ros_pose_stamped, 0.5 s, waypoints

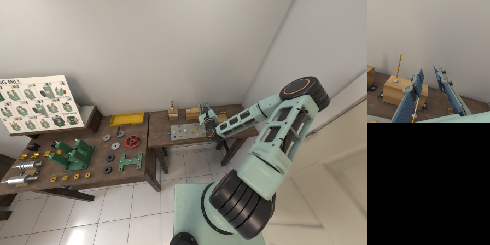R 599 -5 157, 98 8 -18, 17 -81 56, 30. Base. Camera -5 133 734, 62 -1 -79, -2 -100 0
pose: {position: {x: 0.5994, y: -0.0050, z: 0.1567}, orientation: {x: 0.724, y: 0.258, z: 0.619, w: 0.163}}
gripper: {position: 0.0300}
base: {forward: 0.0000, left: 0.0000, turn_left: 0.000}

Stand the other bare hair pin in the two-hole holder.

pose: {position: {x: 0.5707, y: -0.0073, z: 0.1461}, orientation: {x: 0.658, y: 0.514, z: 0.462, w: 0.299}}
base: {forward: 0.0002, left: 0.0000, turn_left: 0.000}
